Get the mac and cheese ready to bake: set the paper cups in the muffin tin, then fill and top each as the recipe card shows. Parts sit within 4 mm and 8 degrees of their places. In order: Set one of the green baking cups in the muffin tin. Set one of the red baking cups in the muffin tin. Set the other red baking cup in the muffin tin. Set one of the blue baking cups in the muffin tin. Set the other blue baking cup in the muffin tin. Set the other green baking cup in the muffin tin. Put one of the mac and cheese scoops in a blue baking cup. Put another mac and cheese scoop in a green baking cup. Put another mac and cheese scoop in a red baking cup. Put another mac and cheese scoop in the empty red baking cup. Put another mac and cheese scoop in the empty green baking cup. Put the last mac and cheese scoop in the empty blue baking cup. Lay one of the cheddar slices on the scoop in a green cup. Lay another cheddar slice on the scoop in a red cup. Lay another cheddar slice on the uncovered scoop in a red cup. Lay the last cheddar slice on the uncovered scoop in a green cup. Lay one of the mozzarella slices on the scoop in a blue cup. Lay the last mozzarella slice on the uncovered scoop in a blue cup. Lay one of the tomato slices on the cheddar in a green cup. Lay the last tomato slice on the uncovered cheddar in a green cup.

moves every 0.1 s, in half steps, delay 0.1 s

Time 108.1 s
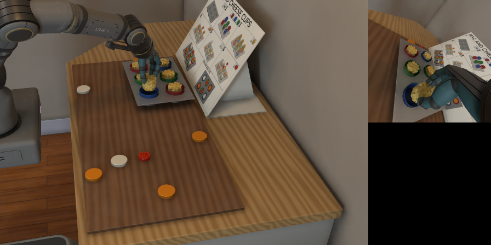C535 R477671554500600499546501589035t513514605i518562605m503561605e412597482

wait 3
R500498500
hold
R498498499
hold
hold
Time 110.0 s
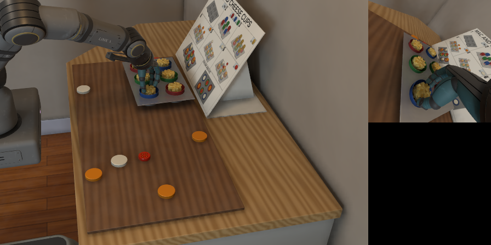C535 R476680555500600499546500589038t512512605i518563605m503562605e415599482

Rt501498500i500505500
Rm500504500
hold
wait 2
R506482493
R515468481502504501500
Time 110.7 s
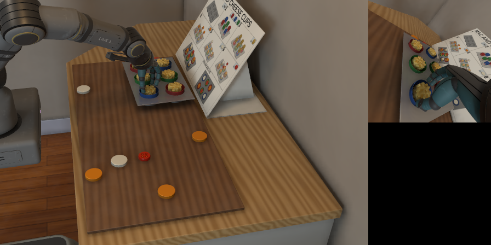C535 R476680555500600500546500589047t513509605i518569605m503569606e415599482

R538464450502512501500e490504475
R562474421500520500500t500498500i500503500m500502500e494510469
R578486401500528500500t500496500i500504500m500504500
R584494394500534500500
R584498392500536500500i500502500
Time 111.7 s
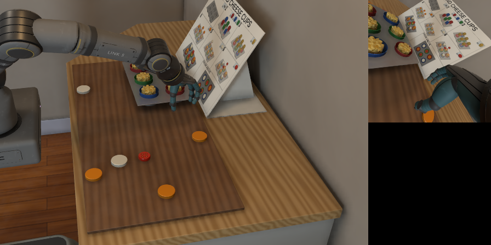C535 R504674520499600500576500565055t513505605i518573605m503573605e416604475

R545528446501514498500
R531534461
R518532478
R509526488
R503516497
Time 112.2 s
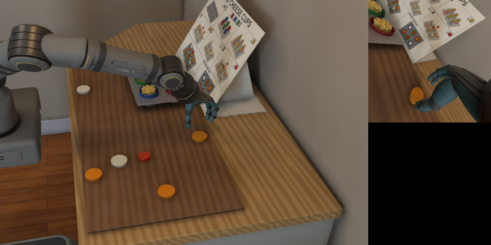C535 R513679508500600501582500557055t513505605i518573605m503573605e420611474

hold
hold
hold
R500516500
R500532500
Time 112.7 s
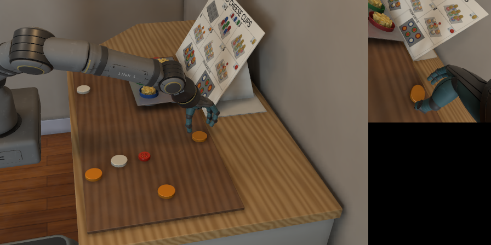C535 R514682508500600500582500557055t513505605i518573605m503573605e421612474

R500540500
R500534500t500502500i500497500m500497500
R500522500t500508500i500491500m500491500
R500512500t500512500i500488500m500488500
Rt500511500i500488500m500488500
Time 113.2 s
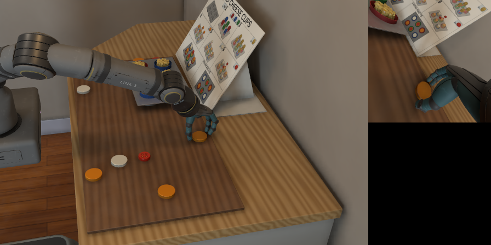C535 R514689508500600500582500557045t513510605i518567605m503568606e423615473

Rt500510500i500495500m500494500
Rt500499500i500499500m500499500
Rt500503499i500497499m500499499
hold
Rt500506499i500495499m500497499
Ri500496500
hold
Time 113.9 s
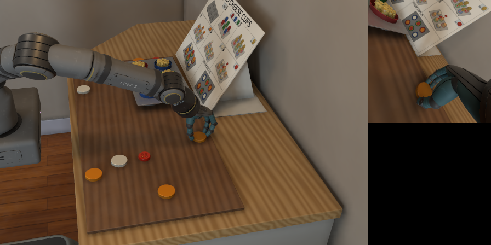C535 R514689508500600500582500557034t513514605i518561605m503561605e423615473

hold
R500478500
R498456506
R492426523498496499500e483468508
R483412547500490500500
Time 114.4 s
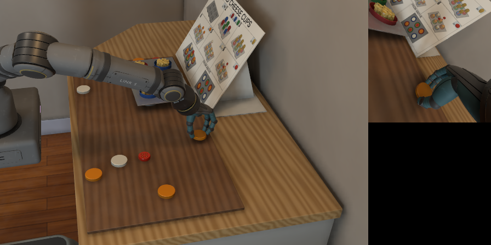C535 R514686508500600500582500557033t513515605i518560606m503560605e422614474

R476420576500486500500
R469440601500482500500
R465464617499480502500
R462480622500480500500
R461492624500478500500
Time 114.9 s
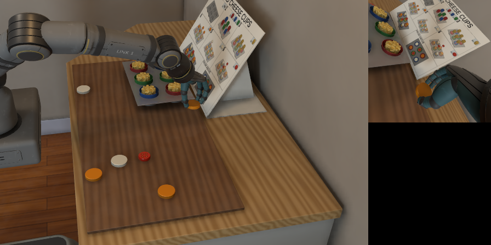C535 R508671525500600500575500566032t513515604i518560606m503560605e419605479

R461496624500478500500
R461498624502478501500
R461500624502480501500
R463500618502482501500
R465500611500484500500
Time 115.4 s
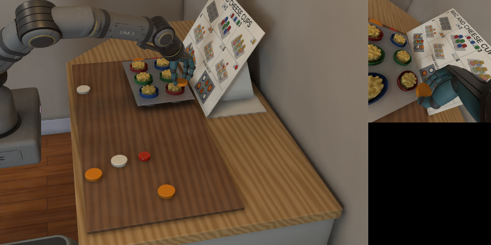C535 R500670552500600500564500577032t513515604i518560606m503560605e422603489

R470500600500486500500e515506545
R473502586500490500500e514508541
R478504569
R481506555
R488506538
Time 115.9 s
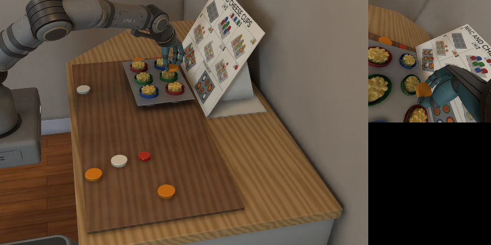C535 R493671574500600500556500583032t513515604i518560606m503560605e425604499

R493508525
R497506512
hold
hold
hold
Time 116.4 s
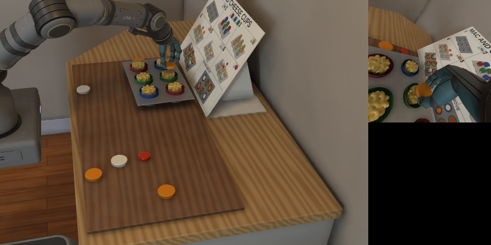C535 R491672580500600500556500583032t513516604i518560606m503560605e426604503

R501508498
R501518498
R499524498
R498520499t501503500
R500514500t500501500i500499500m500499500
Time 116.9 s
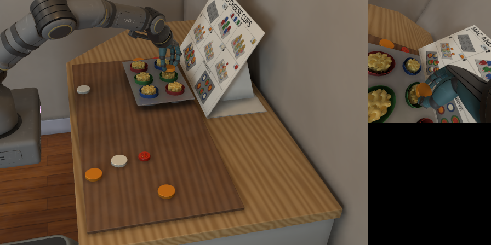C535 R491675580500600500556500583032t513516604i518560606m503560605e426604503

R500510500t500499500i500501500m500501500
Rt500499500i500502500m500502500
Rt500498500i500502500m500503500
R501498498t500497500i500503500m500503500
Rt500494500i500507500m500507500
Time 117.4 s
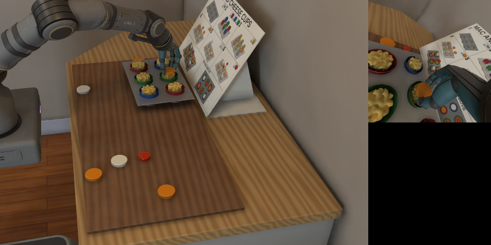C535 R491677580500600500556500583036t513514605i518562606m503562605e427605503

Rt500494500i500508500m500508500
Rt500497500
hold
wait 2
R500482492
R502468478
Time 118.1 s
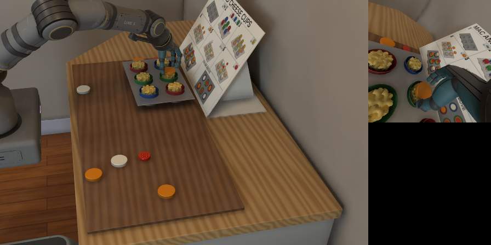C535 R491677580500600500556500583049t513508605i518570606m503570605e427605503

R501464440500504500500
R501474403500508500500t500498500i500502500m500502500
R502484376500514500500t500497500m500503500
R502492368500518500500
R502498366499520502500
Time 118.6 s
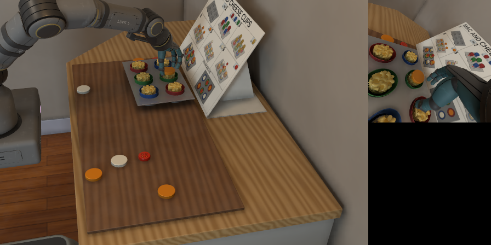C535 R491671565501600500560500580052t513507605i518572606m503572605e421600494

R500500366499522502500
R502500366499524502500e454488440
R500500366499526502500
R502500366499526502500
R502500366500526500500
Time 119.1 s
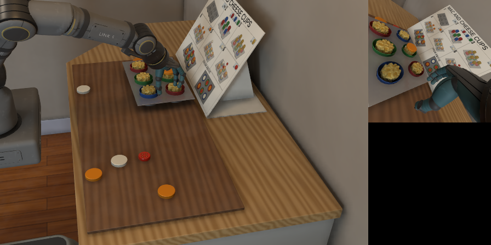C535 R492671536500600500573500569055t513506605i518572606m503573605e410596481

R502498368500526500500
R502500368498528499500
R502500366498528501500
R502500366499528502500
R502498366500526500500
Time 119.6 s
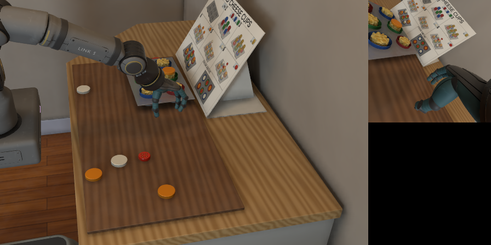C535 R492671506500600500585500552055t513506605i518572606m503573605e401595472

R502500368500524500500
R502500368498524499500
R501502370500522500500
R503504372500520500500e487526463
R503510381500516500500e493532463
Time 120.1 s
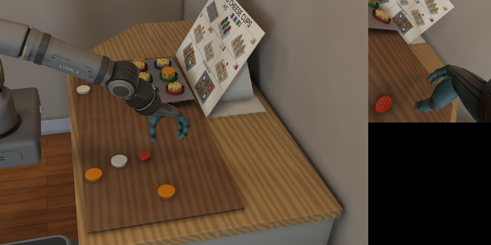C535 R492671477500600500594500535055t513506605i518572606m503573605e395598465

R502522397498512501500e499536465
R501532418498508501500e502536469
R501540442e505534474
R501542463e507528481
R501538482
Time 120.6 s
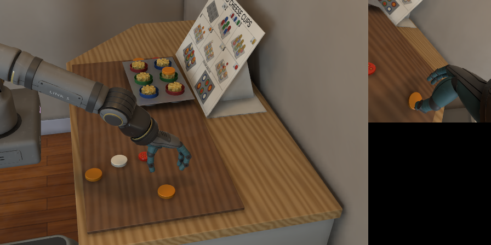C535 R492676455500600500596500527055t513506605i518572606m503573605e395605458

R502528492
R501516498
hold
hold
hold
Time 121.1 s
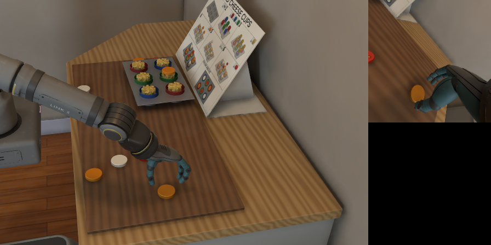C535 R492682452500600500596500527055t513506605i518572606m503573605e396609456

R502516501
R502532501
R502540501
R500536500t500503500i499499500m501497500
R500524500t500508500i499493500m501492500
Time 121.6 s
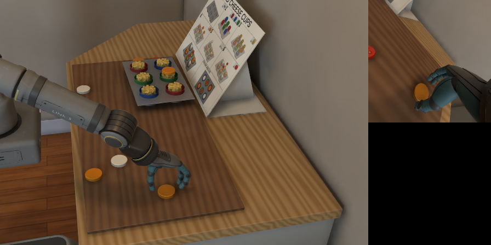C535 R493687452500600500596500527054t513506605i518572606m503573605e397610455

R500512500t500512500i500490500m500488500
R500504500t500511500i500490500m500488500
Rt500510500i500492500m500493500
Rt500500499i500498500m500500499
Rt500502499i500497499m500500499
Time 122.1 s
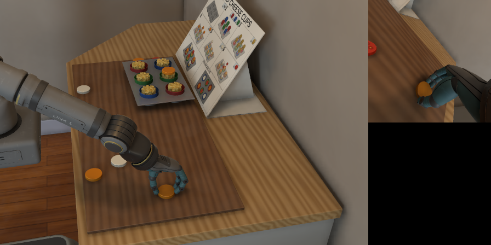C535 R493689452500600500596500527035t512515605i518563606m503562606e397612454

hold
Rt500505499i500495499m500497500
hold
Rt501505500
hold
R502496501
R502480501
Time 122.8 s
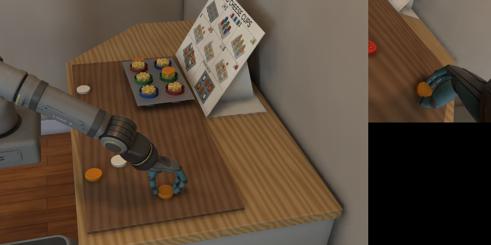C535 R492689452500600500596500527033t513515605i518561605m503561605e397612454

R500458506
R500430523501496498500
R502414548501492498500
R504420580500486500500
R506438603501482502500
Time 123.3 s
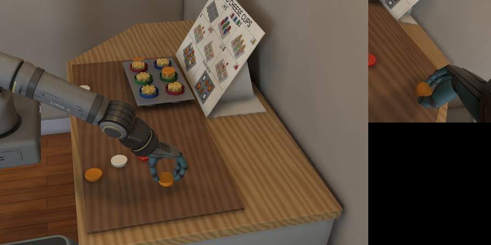C535 R493679455501600500596499529033t513516605i518561605m503561605e395607457

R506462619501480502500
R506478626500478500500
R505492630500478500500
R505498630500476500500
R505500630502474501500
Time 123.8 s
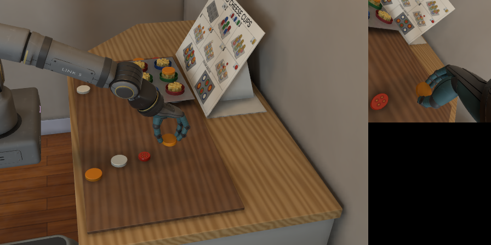C535 R494670481500600499590500543032t513516605i518561605m503561605e397599465

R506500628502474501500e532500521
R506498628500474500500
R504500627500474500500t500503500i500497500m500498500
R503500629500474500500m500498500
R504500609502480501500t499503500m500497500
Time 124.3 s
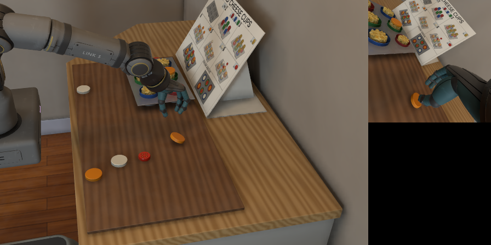C535 R495670509500600499580500560026t513520604i518558605m503559605e404598471

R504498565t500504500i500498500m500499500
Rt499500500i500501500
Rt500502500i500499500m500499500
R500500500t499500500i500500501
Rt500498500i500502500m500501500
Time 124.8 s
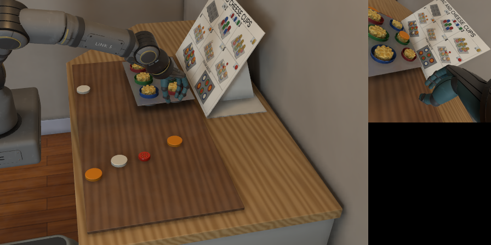C535 R495670523500600500575500566021t513523605i518556605m504557605e409598475

R501506488500502500500t500492500i500508500m500507500
R503514472500504500500t500487500i500513500m500513500
R505526452500510500500t500485500i500514500m500514500
R505536433500516500500i500510500m500510500
R505538427500520500500
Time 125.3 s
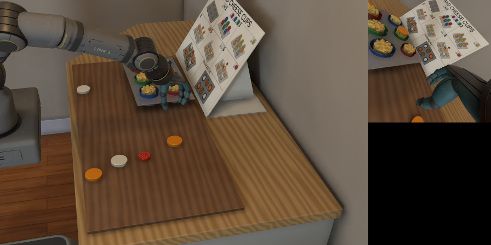C535 R496673518500600500577500564048t513509605i518570606m503570605e409599474

R506536431500518500500
R505530441500514500500
R505526452498510499500
R503520464498508499500
R502514476
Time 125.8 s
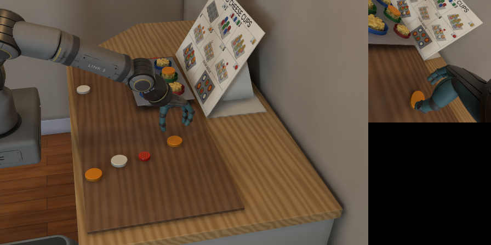C535 R497680504500600500584500554055t513505605i518573606m503573605e407601470

R502508486
hold
hold
hold
R500516500
R499532502
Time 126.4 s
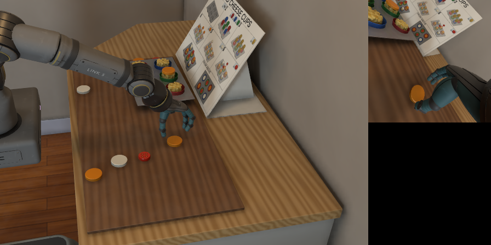C535 R497682502500600500585500553055t513505605i518573606m503573605e407602469

R499540502
R499536502t500503500i500498500m500497500
R500524500t500508500i500493500m500492500
Rt500512500i500489500m500488500
R500504500t500511500i500489500m500488500
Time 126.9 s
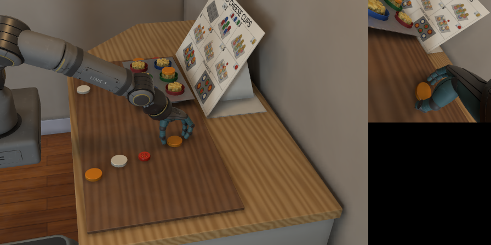C535 R497688502500600500585500553053t513507605i518572606m503571605e410604468

Rt500510500i500489500m500495500
Rt500499500i500499500m500500499
Rt500502499i500498499m500499499
Rt501503499
Rt501506499i500496499m500496500
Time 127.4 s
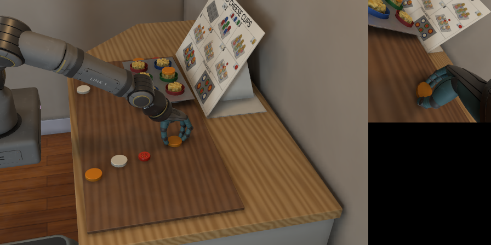C535 R497689502500600500585500553036t512514605i518562606m503562605e410604468

hold
Rm500497500
hold
R500496500
R500480500
R501460504500498500500
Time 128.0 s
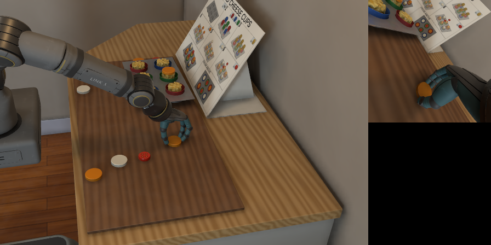C535 R497689502500600500585500553033t513515604i518561605m503561605e410604468

R501434521500490500500
R501416542500482500500
R500420570500476500500
R500436595500470500500
R499460614502466501500
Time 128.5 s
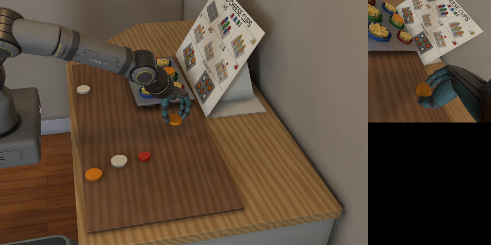C535 R497674510500600500578500562033t513515604i518561605m503560605e407600470

R499476620502464501500e541516525
R501490622502466501500e548522529
R501494620500468500500e551524534
R499500614500470500500e549522540
R499500605500474500500
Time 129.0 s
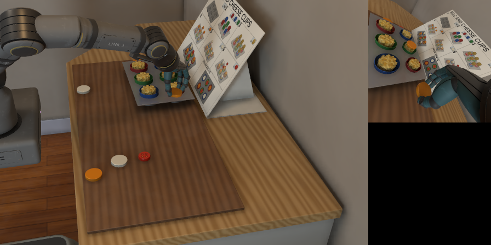C535 R497670537500600500560500580032t513516604i518561605m503560605e416603477

R500502593500478500500
R499502581500484500500
R499504566
R499506551502496499500
R500508537
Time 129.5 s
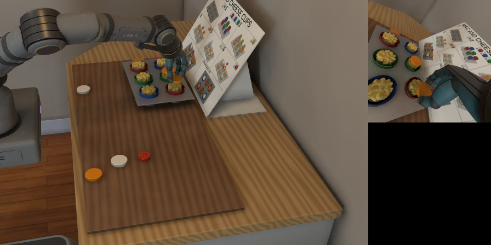C535 R496671556499600499548501587032t513516604i518561605m503560605e424607486

R500508523
hold
R499502502
R500500500
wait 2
R502510499
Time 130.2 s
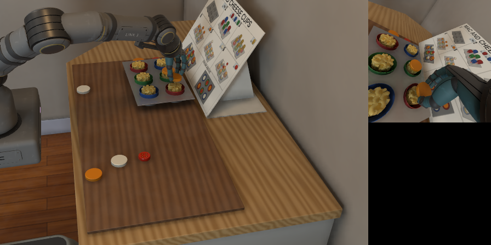C535 R496672560500600500548500588032t513516604i518561605m503560605e426607489

R502520499
R502524499t499504500m500498499
R500520500t499503500
R498514499t500501500i500499500m500499500
R500510500t501500500i500501500m500501500
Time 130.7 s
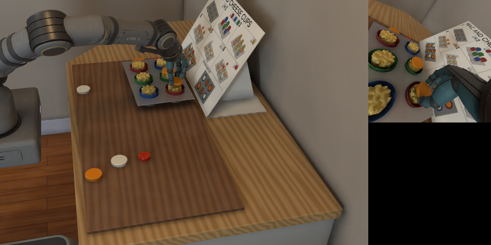C535 R497676560500600500548500588032t512516605i518561605m503560605e427609489

Rt501499500i500502500m500502500
Rt500498500i500502500m500502500
Rt500497500i500503500m500503500
Rt500495500i500506500m500507500
Rt500495500i500507500m500508500
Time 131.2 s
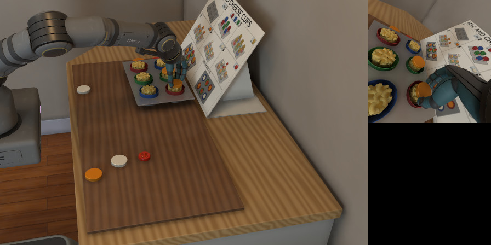C535 R497677560500600500548500588037t513513605i518563605m503562605e427609489

hold
hold
hold
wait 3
R496482491
R489468479
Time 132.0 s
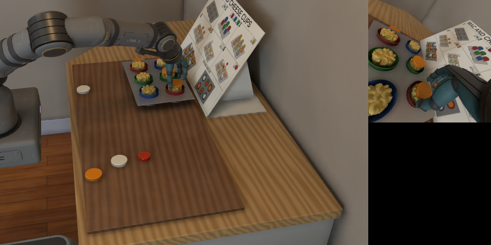C535 R497677560500600500548500588049t513509605i518570605m503570605e427609489

R471464445
R455474414t500498500i500502500m500502500
R442486390499502502500t500497500i500503500m500503500
R439492380e420476419
R437496380499504502500e416484420
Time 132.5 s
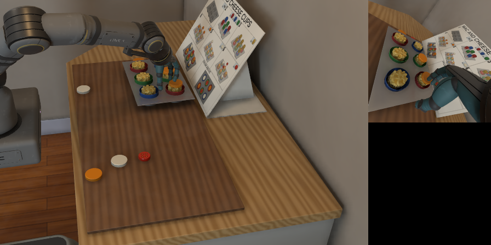C535 R489671544500600500549500587053t513507605i518572605m503572605e418603480

R437498378
R437500380
R437500380499502502500
R437500380499504502500
R437500380
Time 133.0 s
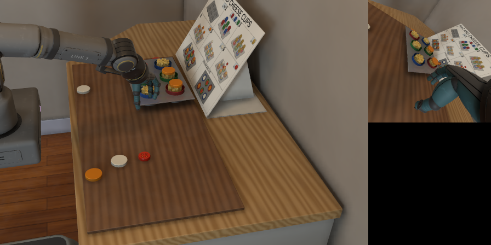C535 R475671518500600500551500586054t513506605i518573605m503573605e398601463

R437500378499504502500
R437500378
R437500378
R437500380499502502500
R439504385
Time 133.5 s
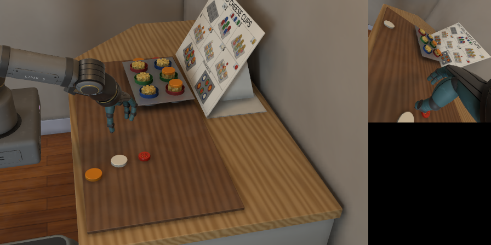C535 R460671491500600500553500585054t513506605i518573605m503573605e377604455

R444510392500504500500
R451520404
R459530421
R472540443
R483544464
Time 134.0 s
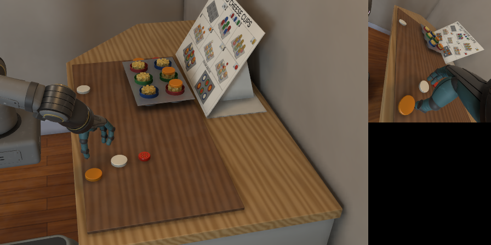C535 R449675470501600501554499584054t513506605i518573605m503573605e362610452

R492538481
R498528493
R501516498
hold
hold
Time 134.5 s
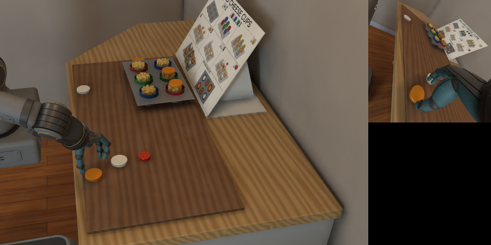C535 R447682466500600500554499584054t513506605i518573605m503573605e361613450

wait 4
R502500501
hold
hold
R502518501
R504534501
R504542501
R504536501t500502500i500497500m500497500
R502524501t500508500i500491500m500492500
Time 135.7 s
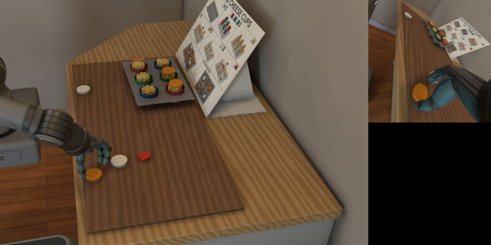C535 R448686466500600500554500584054t513506605i518573605m503573605e362614449

Rt500511500i500488500m500488500
R500504500t500511500i500488500m500488500
Rt500510500i500495500m500493500
Rt500499500i499499500m501500500
Rt500503499i499497499m500500499
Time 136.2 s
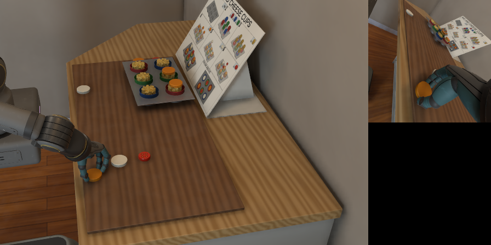C535 R448689466500600500554500584036t512514605i518563606m504562606e363616448

Rm500499499
Rt501505499i500495499m500497499
R502500501m500497500
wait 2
R502480501e495496503
R503458505e492488508
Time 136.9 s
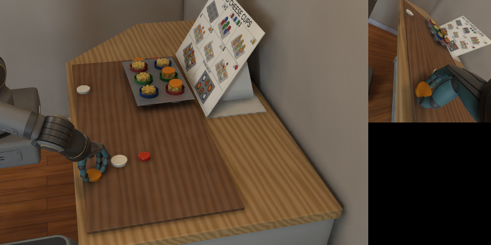C535 R448690466500600500554500584034t513515605i518561605m503560605e363616448

R504428524499498502500e492474516
R508414548499494502500
R513420578500490500500
R515440599500488500500
R517464616500486500500
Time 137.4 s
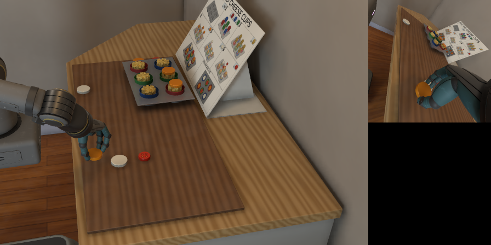C535 R449675473500600500552500585033t513515604i518561605m503560605e362610452

R519480625500484500500
R520490627502484501500
R520496627502482501500
R519500625502482501500t499505500
R518500627500482500500
